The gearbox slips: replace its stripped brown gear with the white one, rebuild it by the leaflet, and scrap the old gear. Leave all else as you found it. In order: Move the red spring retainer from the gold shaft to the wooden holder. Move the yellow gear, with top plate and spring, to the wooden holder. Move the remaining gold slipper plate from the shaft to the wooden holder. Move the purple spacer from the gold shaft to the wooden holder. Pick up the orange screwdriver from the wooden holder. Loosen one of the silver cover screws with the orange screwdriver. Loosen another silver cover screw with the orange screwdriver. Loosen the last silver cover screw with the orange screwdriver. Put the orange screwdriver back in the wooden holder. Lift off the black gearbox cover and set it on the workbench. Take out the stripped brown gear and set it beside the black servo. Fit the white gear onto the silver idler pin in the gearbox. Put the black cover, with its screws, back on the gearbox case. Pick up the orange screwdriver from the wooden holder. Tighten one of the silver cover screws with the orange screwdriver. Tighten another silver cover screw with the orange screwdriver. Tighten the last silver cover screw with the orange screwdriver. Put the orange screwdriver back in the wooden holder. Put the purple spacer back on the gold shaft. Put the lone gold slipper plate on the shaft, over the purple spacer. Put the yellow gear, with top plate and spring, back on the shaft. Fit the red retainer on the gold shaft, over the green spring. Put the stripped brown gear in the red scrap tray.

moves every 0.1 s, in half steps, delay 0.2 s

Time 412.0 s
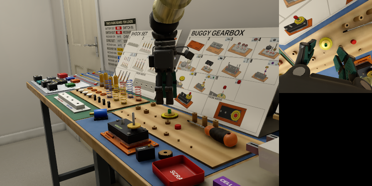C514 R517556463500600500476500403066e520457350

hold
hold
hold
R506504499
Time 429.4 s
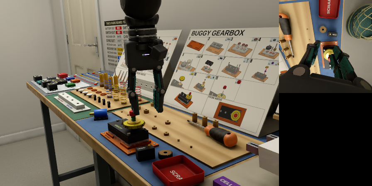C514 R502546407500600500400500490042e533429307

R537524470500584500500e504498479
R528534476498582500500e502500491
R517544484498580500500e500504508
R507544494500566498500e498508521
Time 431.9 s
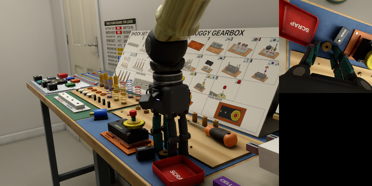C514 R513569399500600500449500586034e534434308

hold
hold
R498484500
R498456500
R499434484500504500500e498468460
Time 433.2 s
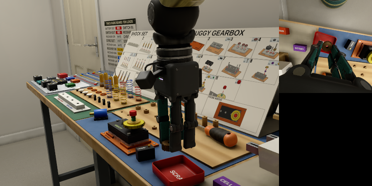C514 R514554376500600501461499592028e535425281

hold
hold
hold
R498514500
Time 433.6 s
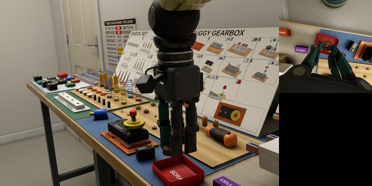C514 R514555375500600500461500592028e535426281

R498530498500502500500
R500540498
R500540500e507522515
R500538500e507524515
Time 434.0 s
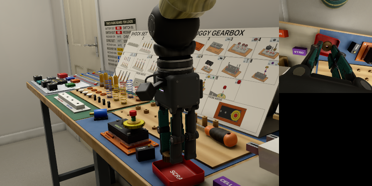C514 R514561375500600500461500592028e536428283

R500530500e504516511
R498518500e504510507
R498510500
hold
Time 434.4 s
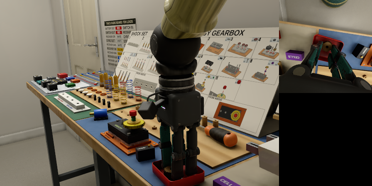C514 R514567375500600500462500592028e537431286

hold
hold
R498500500500500500510
hold
hold
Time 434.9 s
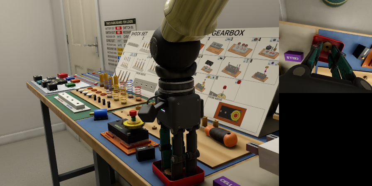C514 R514568375500600500461500592028e537432286

hold
R500484500
R500456500
R498426498e489466466
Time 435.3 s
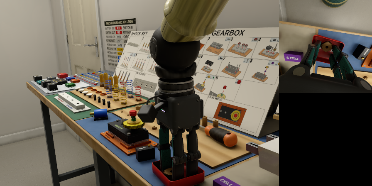C514 R514568375500600500461500592038e537431286

R493404493e486460452
R483392485e482454442
R470394475e479454439
R463398467e478460433
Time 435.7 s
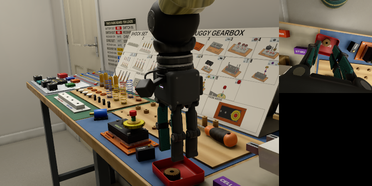C514 R514554374500600500462500592038e535425279

R462402465e479464435
R467414468e480470443
R475436477e484480460
R485464487
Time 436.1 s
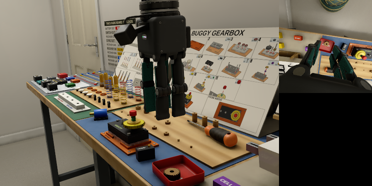C514 R507532368500600501461499592038e531416264

hold
R498498500
hold
hold
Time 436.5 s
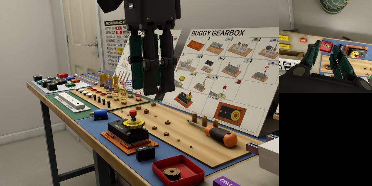C514 R504523364500600500462500592038e528413258

hold
hold
hold
hold
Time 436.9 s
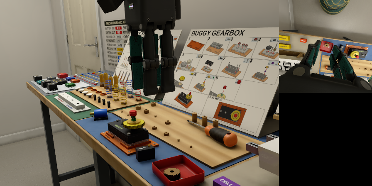C514 R504523364500600500462500592038e528413258

hold
hold
hold
hold
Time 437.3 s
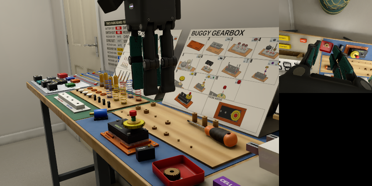C514 R504523364500600500462500592038e528413258

done
